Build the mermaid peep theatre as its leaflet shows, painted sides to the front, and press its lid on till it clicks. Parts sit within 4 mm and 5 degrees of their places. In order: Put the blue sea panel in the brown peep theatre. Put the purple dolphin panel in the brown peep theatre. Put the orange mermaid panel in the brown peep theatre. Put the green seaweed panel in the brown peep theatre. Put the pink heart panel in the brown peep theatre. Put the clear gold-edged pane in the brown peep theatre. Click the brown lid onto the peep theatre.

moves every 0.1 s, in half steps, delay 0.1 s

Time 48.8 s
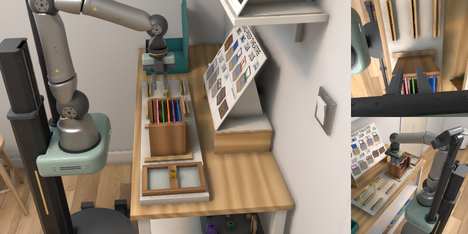C533 R476676573500600500600500506025e389592565

R506506599
R506506599
R506508599
R503508599
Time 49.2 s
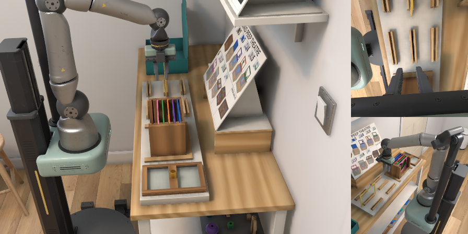C533 R477677595500600500600500506025e394592566

R503506599
R504508598
R506508599
R504506600
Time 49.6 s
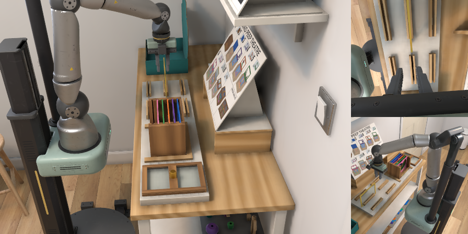C533 R477679617500600500600500506025e404592569

R503506596
R503506577
R502506558
R501502531
